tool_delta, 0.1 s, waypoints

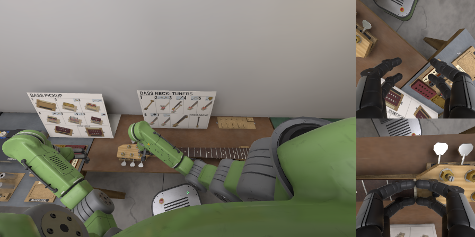R -159 736 248, 0 100 0, -100 0 3, 0, tips 18 -8 130, 18 7 130, -18 7 130, -18 -8 130. L -491 649 157, 1 100 0, -78 0 -63, 55, tips 19 36 147, 18 -36 147, -18 -36 147, -18 35 147. Base. Head -16 57. Camera 788, 0 84 54, 100 0 0

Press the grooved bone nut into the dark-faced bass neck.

R500500500500499500500t500503499i500497498m500496498r500506497 L501500499500500500499i500500500m500501499r500500499 B500500500
